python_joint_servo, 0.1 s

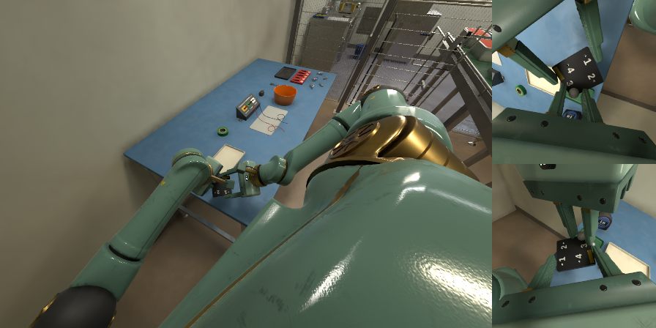R joints 29 81 -79 133 -17 -33 -116, 345 -247 106, 69 42 -59, 70 -58 41, 70. L joints 52 -16 -73 75 61 -93 114, 387 -224 116, 23 -36 -90, -7 92 -39, 28. Torso joints 425. Camera 89 -58 606, 41 -48 -78, -75 -66 0
right.servo_j([0.499, 1.409, -1.385, 2.325, -0.300, -0.579, -2.030])
right.gripper.move(0.070)
left.servo_j([0.901, -0.280, -1.279, 1.300, 1.065, -1.630, 1.987])
left.gripper.move(0.028)
torso.move(0.425)

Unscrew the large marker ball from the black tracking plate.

right.servo_j([0.497, 1.409, -1.384, 2.326, -0.304, -0.581, -2.026])
right.gripper.move(0.060)
left.servo_j([0.907, -0.279, -1.286, 1.301, 1.072, -1.630, 1.954])
